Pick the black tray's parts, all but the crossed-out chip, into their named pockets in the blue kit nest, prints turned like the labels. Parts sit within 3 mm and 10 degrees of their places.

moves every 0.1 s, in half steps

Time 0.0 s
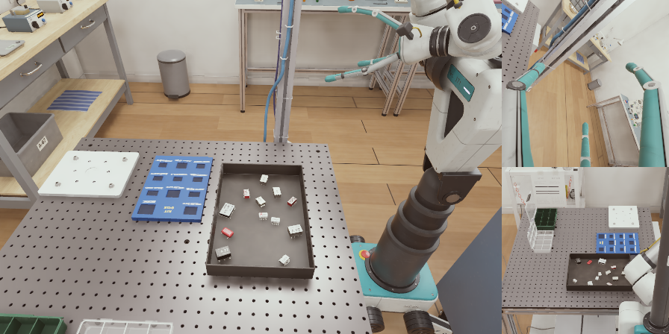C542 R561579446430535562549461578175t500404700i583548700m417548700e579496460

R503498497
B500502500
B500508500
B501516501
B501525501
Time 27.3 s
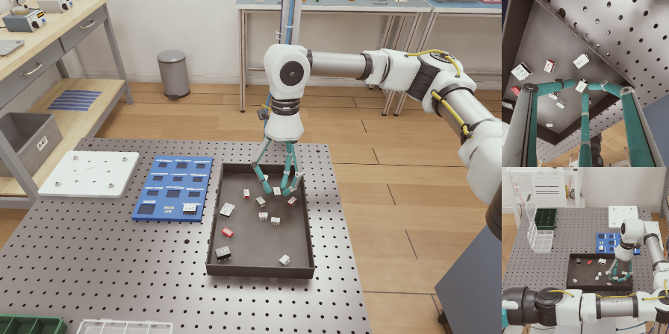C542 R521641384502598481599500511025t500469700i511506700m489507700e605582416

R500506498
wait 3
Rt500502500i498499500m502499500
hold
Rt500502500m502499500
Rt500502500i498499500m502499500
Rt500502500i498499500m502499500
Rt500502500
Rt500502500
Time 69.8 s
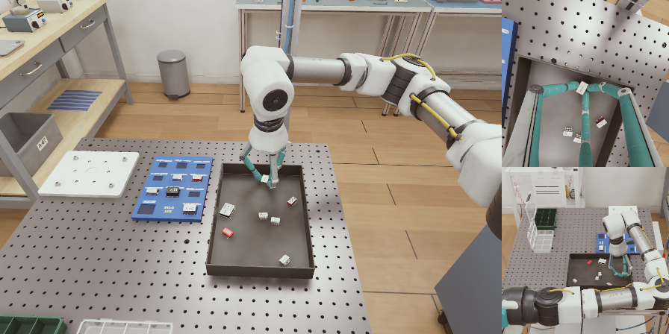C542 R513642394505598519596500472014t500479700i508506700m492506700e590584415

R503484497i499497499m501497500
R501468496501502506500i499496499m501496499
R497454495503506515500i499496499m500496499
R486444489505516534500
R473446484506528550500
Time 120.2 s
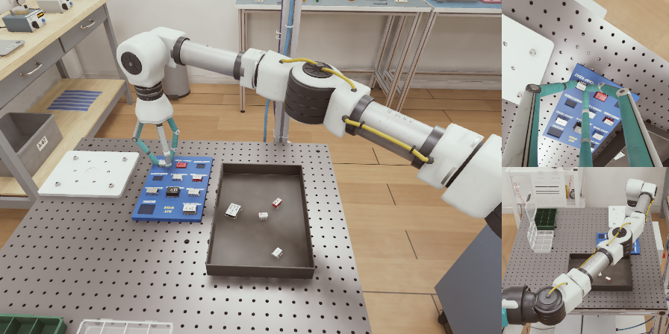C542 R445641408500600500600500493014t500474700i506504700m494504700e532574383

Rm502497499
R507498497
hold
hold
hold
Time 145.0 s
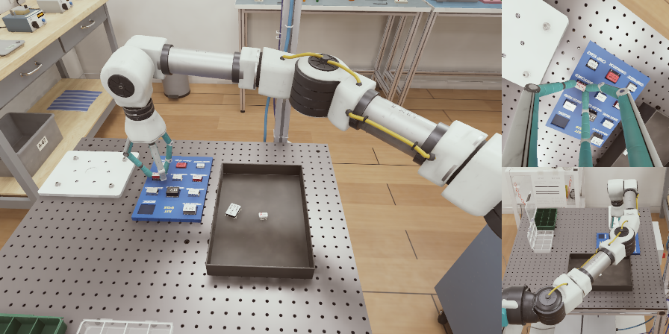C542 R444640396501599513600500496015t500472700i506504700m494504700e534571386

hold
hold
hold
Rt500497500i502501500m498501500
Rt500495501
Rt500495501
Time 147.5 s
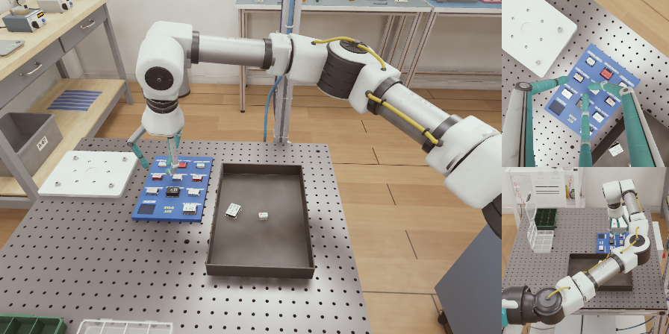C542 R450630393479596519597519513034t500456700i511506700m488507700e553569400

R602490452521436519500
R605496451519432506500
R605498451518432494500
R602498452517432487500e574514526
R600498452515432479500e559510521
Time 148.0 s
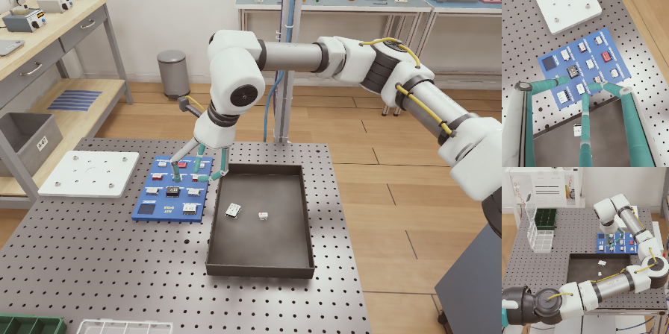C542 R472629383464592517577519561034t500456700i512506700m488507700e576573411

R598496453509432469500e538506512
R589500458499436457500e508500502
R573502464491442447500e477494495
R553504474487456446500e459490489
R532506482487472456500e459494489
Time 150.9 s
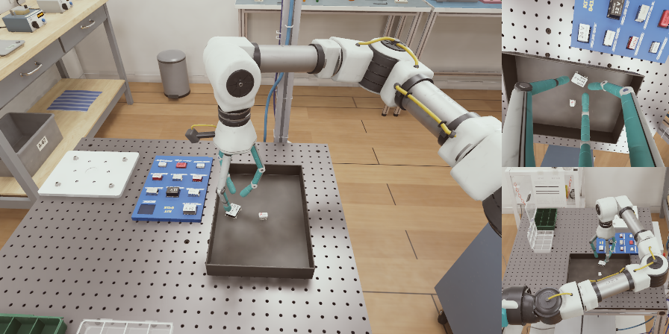C542 R494634373500600500538500592034t500456700i512506700m488507700e573573411

R502540498
R503538497
R501528496
R503516497
hold
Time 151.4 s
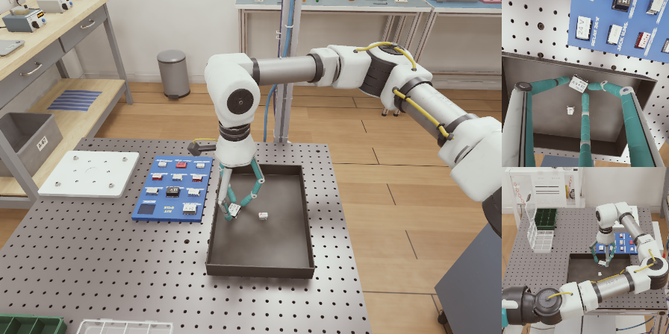C542 R494641373500600500538500592034t500456700i512506700m488507700e574575411

R502500498
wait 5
R500496498
hold
hold
Rt500506500i497499500m503498500
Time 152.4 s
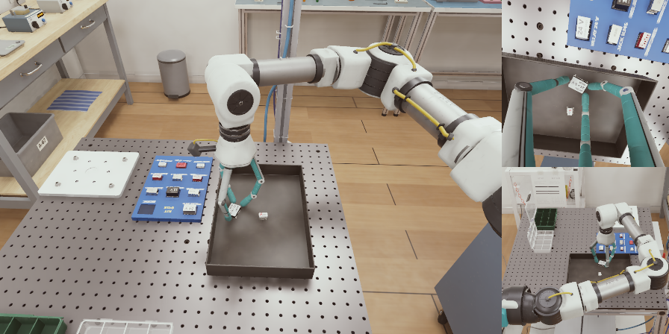C542 R494642373500600500538500592034t500456700i512506700m488507700e574575411

hold
hold
Rt500502499i498499499m502498499
Ri497498499m504497498
Rt500502499i497497499
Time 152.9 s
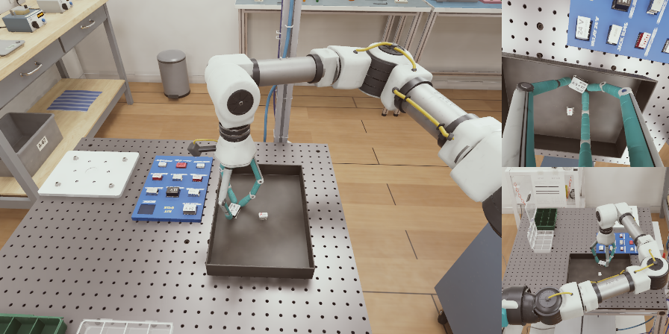C542 R494642373500600500538500592026t500460700i508505699m492505699e574575411

Rt500503500i498497500
Rt500505500
Ri500498500m501497500
hold
Rm500497500
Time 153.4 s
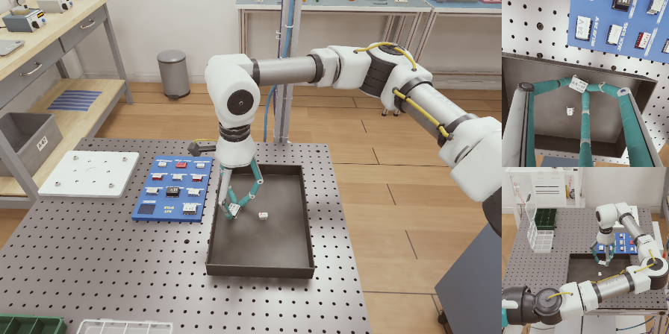C542 R494642373500600500538500592025t500461700i508505700m492505700e574575411

hold
hold
R500492498
R500482498
R501464496
R503450497502502502500
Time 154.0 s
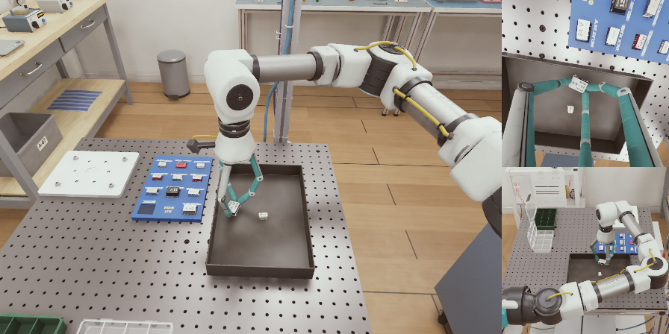C542 R493639373500600500538500592025t500461700i508505700m492505700e574575411

R499438496504506511500
R491438494507512524500
R473448492510526539500
R455466490512542550500
R435482488506554550500
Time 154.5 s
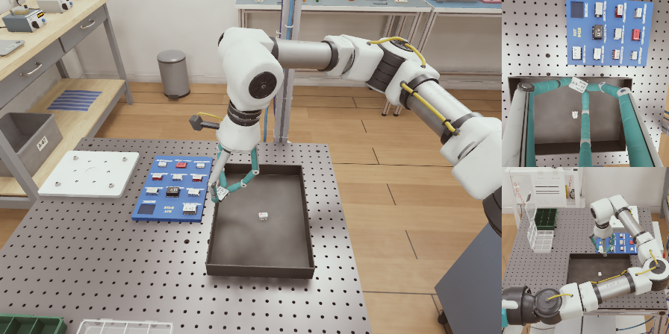C542 R488628373480598507551504586025t500461700i508505700m492505700e577573412

R421492487497560542500
R413496487487562530500
R406498490481564521500e441482479
R406498490477564513500e431480471
R406498490474564507500e424478465
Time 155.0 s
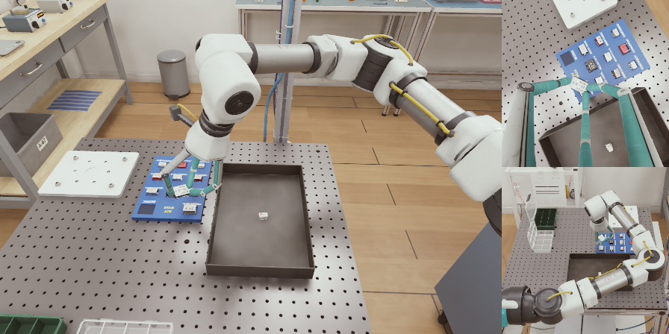C542 R465627371465593514584525548025t500461700i508505700m492505700e568570408

R404504492473564494500
R403510496472564480500
R411518495473556466500
R423524496474548458500
R447530497479534463500
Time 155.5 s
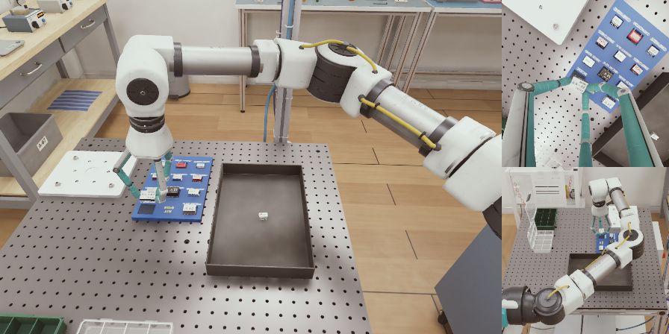C542 R447632370490599505600509503025t500461700i508505700m492505700e543568393

R468532497485522472500
R488528499493510486500
R498520500
hold
R502504498
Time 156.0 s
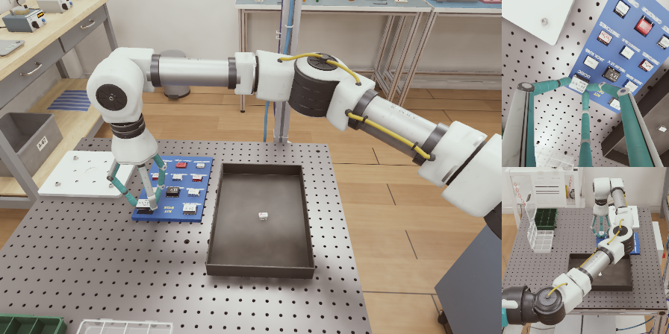C542 R445637370500600500600500496025t500461700i508505700m492505700e533570385

hold
hold
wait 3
R503498497500504500500
R503502495500508500500
R503508495500508500500
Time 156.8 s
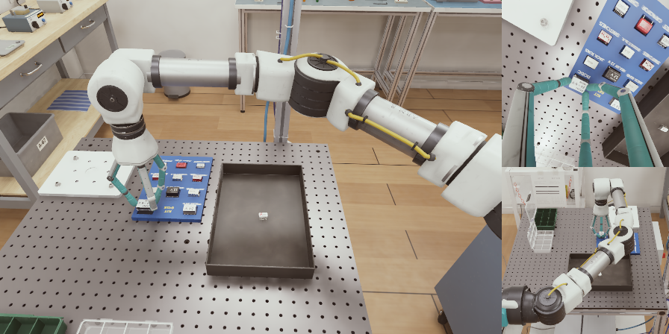C542 R445638370500600500600500495025t500461700i508505700m492505700e534571385

R503512495
R503510497
R502508498
hold
hold
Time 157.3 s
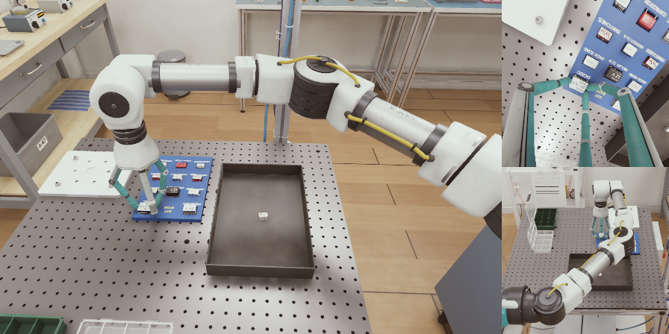C542 R445640369500600500600500492025t500461700i508505700m492505700e534572385

hold
Rt500495500i502501500m498501500
hold
Rt500495501
Rt500496500i502501500m498501500
Ri501501500
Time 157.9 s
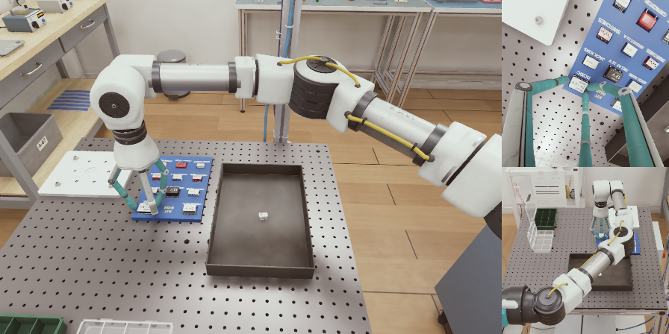C542 R445641369500600500600500492032t500455700i509505700m490506700e534572385

Rt500499499
hold
Rm501500500
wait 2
R503486497
R505472497i499499500
R507450497502500502500t500501500i500500501m499500500
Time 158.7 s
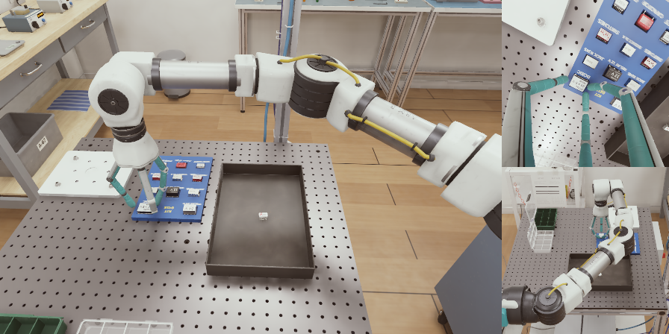C542 R445639369500600500600500492033t500454700i510506700m490506700e534571385

R513432497503500507500i501500500
R525416497507500516500
R542408497509500524500i501501499m499500500
R558408496514500532500i501501500
R571414495515500534500e594474565
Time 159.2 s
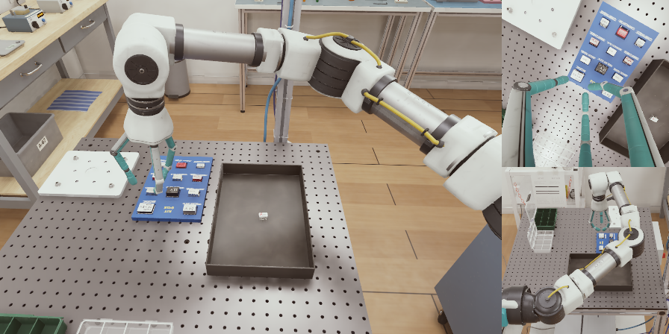C542 R451620370484598507598517493034t500455700i511507700m489506700e544565393

R575428494517500534500
R575446496515500534500
R566468496512500529500
R554486497510500521500
R536494495506500511500
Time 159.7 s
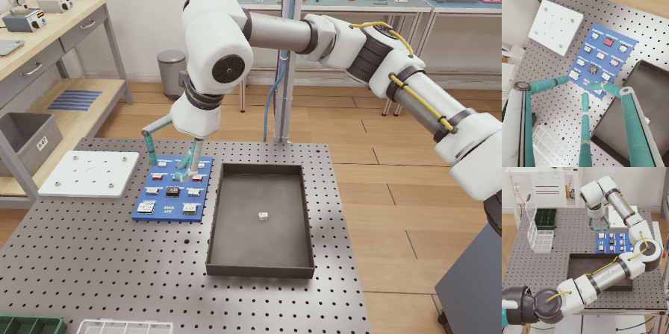C542 R464611370462591517592539496034t500455700i511507700m489506700e563564405

R521498496
hold
hold
hold
hold
R503498497502500500500t500511500i519511500m481511500
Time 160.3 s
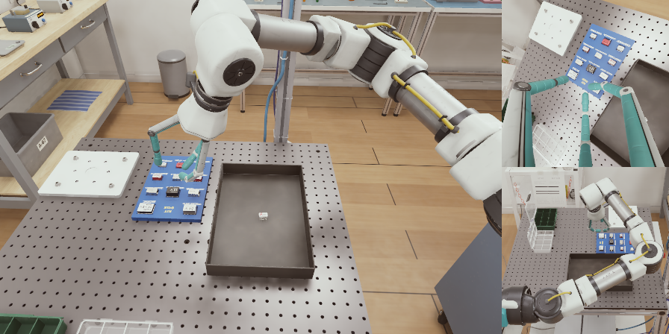C542 R465611370461591517592540496035t500455700i512507700m489507700e565564406

Rt500505500i523513500m476514500
Rt500497500i525514500m475514500
R502496498t500487500i518510500m482511500
Rt500484500i516509500m484509500
Rt500483500i515509500m485509500
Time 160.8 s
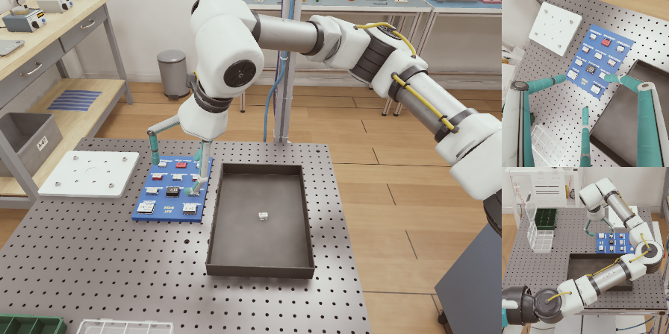C542 R465611370461590518591540496093t500446700i546526700m454527700e565564406

Rt500483500i516509500m485509500
Rt500483499i516509499m485509499
Rt500483500i515509499m485509499
Rt500484500i515509499m485509499
Rt500488501i515509500m485508500
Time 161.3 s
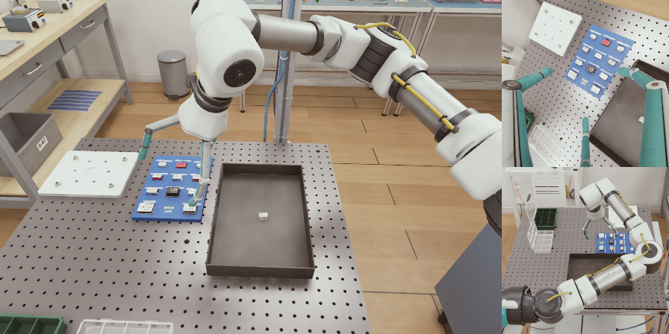C542 R465611370461590518591540496151t500418700i571541699m430541699e565564406

Rt500488501i512507501m485508500
Rt500491500i510506500
Rt500491499i505503500m495503500
hold
hold
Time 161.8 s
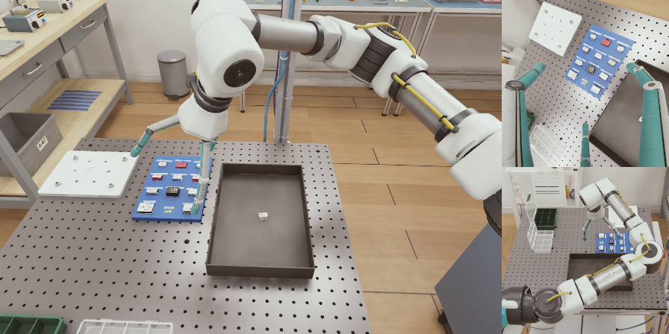C542 R465611370461590518591540496175t500404699i583548700m416548699e565564406

hold
hold
hold
hold
hold
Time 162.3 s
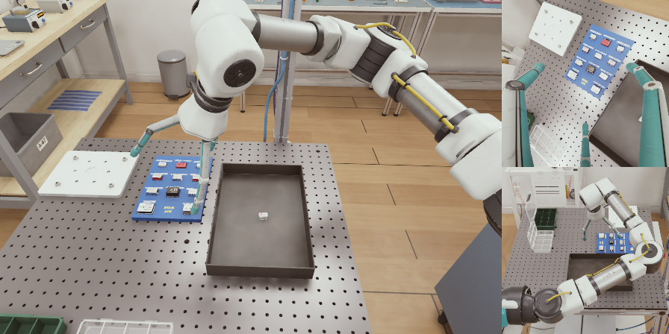C542 R465611370461590518591540496175t500404699i583548700m416548699e565564406

hold
hold
hold
hold
hold
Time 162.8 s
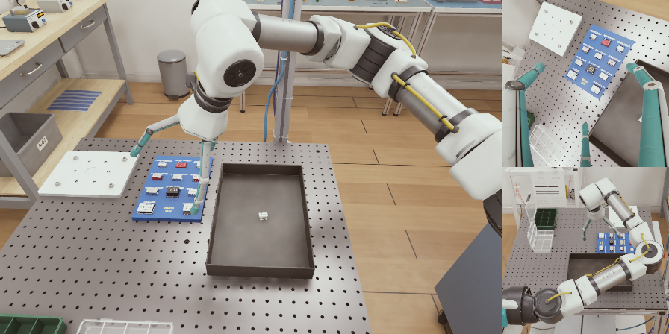C542 R465611370461590518591540496175t500404699i583548700m416548699e565564406

done
